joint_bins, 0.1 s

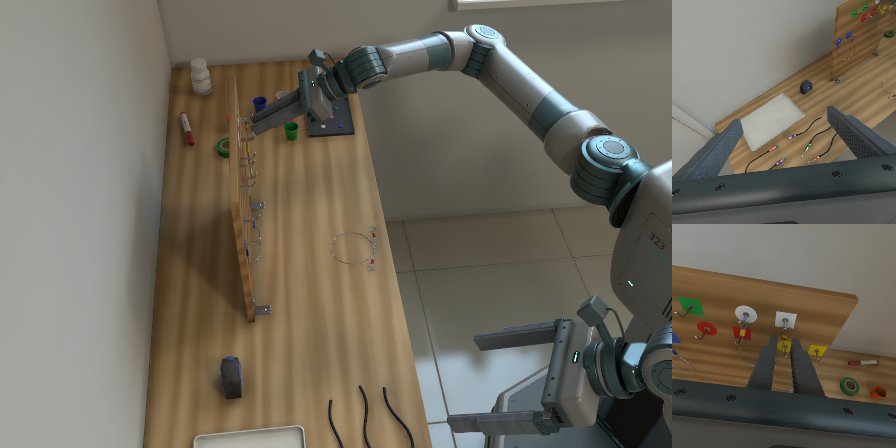R joints 92 99 -76 108 -123 56 42, 565 -744 309, 78 -37 -50, -43 -90 1, 21. L joints 92 31 -47 111 -99 84 23, 626 29 447, 52 -61 -60, -80 -60 -8, 128. Torso joints 609. Base. Camera 1034 350 1289, -35 -58 -74, -86 52 0

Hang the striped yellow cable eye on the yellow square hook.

127 126 127 125 127 126 128 41 128 128 128 128 128 128 128 255 128 128 128 128
